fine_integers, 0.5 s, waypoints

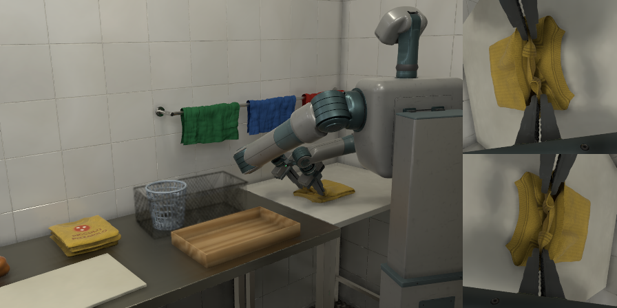R 614 41 46, 41 -51 -76, 32 -70 64, 5. L 731 97 46, 16 -63 -76, -32 70 -64, 4. Base. Camera -1235 810 710, 95 -18 -24, -20 -98 -2
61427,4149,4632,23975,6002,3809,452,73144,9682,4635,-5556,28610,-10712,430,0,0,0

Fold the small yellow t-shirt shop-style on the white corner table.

61202,4545,4504,23944,5986,3845,0,73018,9964,4705,-5559,28605,-10722,0,-12,3,5
